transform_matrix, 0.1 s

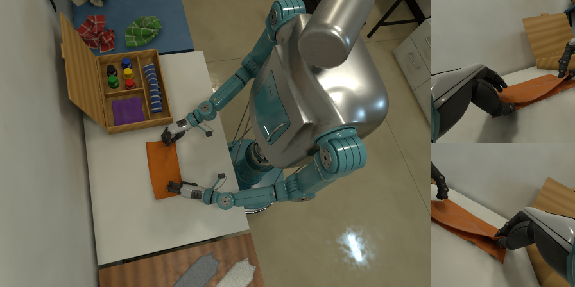R 469 -77 25, 48 30 -82, 87 -1 50, 0, tips 14 40 125, 23 47 125, 4 48 125. L 463 107 30, 41 -57 -71, -87 -1 -50, 40, tips 15 -19 124, 21 -74 125, 4 -74 125. Base. Camera 531 404 1275, -20 -33 -92, -96 23 12
right matrix: -0.139 0.865 0.481 0.469 0.953 -0.014 0.301 -0.077 0.267 0.501 -0.823 0.025; gripper: 0.000; thumb: 0.014 0.040 0.125; index: 0.023 0.047 0.125; middle: 0.004 0.048 0.125
left matrix: -0.279 -0.867 0.413 0.463 -0.822 -0.006 -0.569 0.107 0.496 -0.499 -0.711 0.030; gripper: 0.040; thumb: 0.015 -0.019 0.124; index: 0.021 -0.074 0.125; middle: 0.004 -0.074 0.125
base: 0.000 0.000 0.000

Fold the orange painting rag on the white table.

right thumb: 0.017 0.063 0.115; index: 0.020 0.035 0.119; middle: 0.005 0.041 0.121
left matrix: -0.279 -0.867 0.413 0.466 -0.822 -0.006 -0.569 0.107 0.495 -0.499 -0.711 0.030
